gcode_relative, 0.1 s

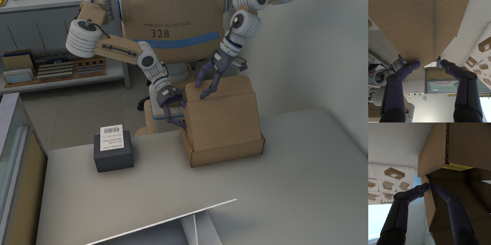R 487 -30 108, 81 35 -46, -40 92 0, 0, tips 0 -7 144, 0 5 146. L 472 22 237, 1 -53 -85, 100 2 0, 42, tips 0 31 146, 0 -27 145. Base. Camera 1261 -153 832, -73 11 -67, 17 99 -2

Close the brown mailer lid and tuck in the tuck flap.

T2 G91 G1 X-1.7 Y-0.4 Z-7.5 A0.1 B-0.5 C0.2 S49.0
